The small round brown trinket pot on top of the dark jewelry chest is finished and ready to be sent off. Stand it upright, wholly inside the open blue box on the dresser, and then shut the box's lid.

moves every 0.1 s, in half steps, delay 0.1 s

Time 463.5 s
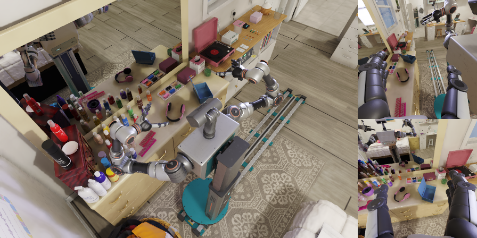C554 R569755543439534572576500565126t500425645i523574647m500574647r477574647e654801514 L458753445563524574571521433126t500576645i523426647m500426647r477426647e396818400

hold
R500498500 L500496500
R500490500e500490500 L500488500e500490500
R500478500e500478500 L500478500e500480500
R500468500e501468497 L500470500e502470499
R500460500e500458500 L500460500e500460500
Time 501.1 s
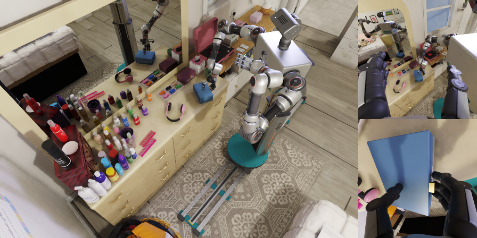C554 R552881622468594490590534528062t500459645i523539647m500539647r477539647e585764681 L588701498477524594596521518126t500576645i523426647m500426647r477426647e589766421

R500504500
R500504500
hold
R500502500
hold
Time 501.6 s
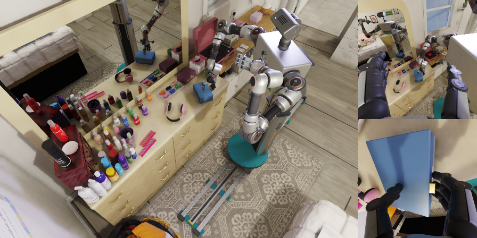C554 R552882621468594490590534528062t500459645i523539647m500539647r477539647e585764680 L588701498477524594596521518126t500576645i523426647m500426647r477426647e589766421

hold
hold
R515496505501500502500t500494500i500506500m500506500r500506500
R530486509503498501500t500487500i500512500m500511500r500511500
R525458507504496500500t500483500i500516500m500516500r500516500
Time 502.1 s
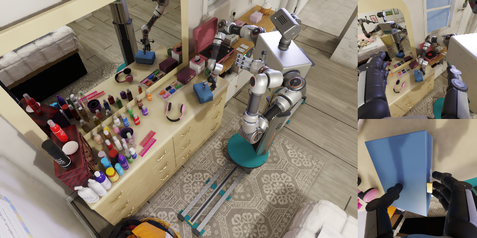C554 R554881622467594491590534528066t500457645i523541647m500541647r477541647e586764681 L588701498477524594596521518126t500576645i523426647m500426647r477426647e589766421

R512428504510494498500t500481500i500518500m500518500r500518500
R506410500514492497500t500483500i500516500m500516500r500517500
R504402498516490496500t500480500i500519500m500519500r500514500
R504402498518488497500i500511500m500512500r500514499
R504410498518488497500i500508499m500508499r500510499e508466508
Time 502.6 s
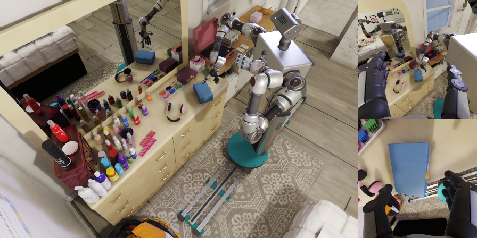C554 R557860623470595499588529538119t500431646i523568647m500568647r477566647e592754687 L588701498477524594596521518126t500576645i523426647m500426647r477426647e589766421

R502426499516490496500t500496499i500504499m500504499
R502444499512494497500
R502470499i500502500m500502500
R498492501502498499500
R498500501
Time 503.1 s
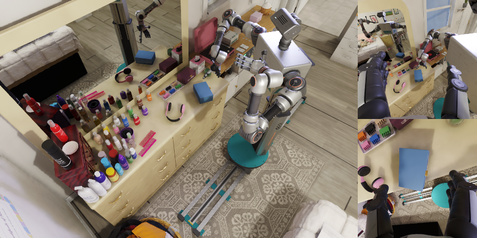C554 R558845623471596507586523546126t500425645i523574646m500574646r477574646e594748689 L588701498477524594596521518126t500576645i523426647m500426647r477426647e589766421

hold
hold
hold
hold
hold
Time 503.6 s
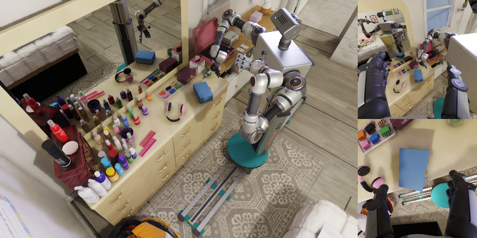C554 R558845623471596507585522547126t500425645i523574647m500574647r477574646e594748689 L588701498477524594596521518126t500576645i523426647m500426647r477426647e589766421

hold
hold
hold
hold
hold
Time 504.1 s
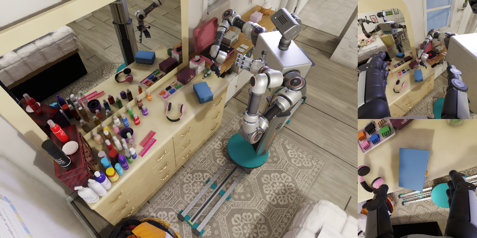C554 R558845623471596507585522547126t500425645i523574647m500574647r477574646e594748689 L588701498477524594596521518126t500576645i523426647m500426647r477426647e589766421

hold
hold
hold
hold
hold
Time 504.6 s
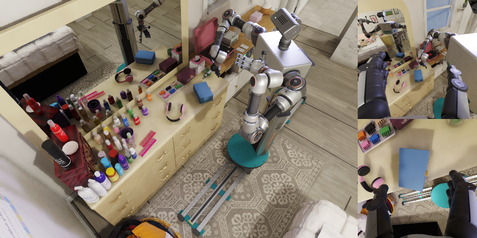C554 R558845623471596507585522547126t500425645i523574647m500574647r477574646e594748689 L588701498477524594596521518126t500576645i523426647m500426647r477426647e589766421

done
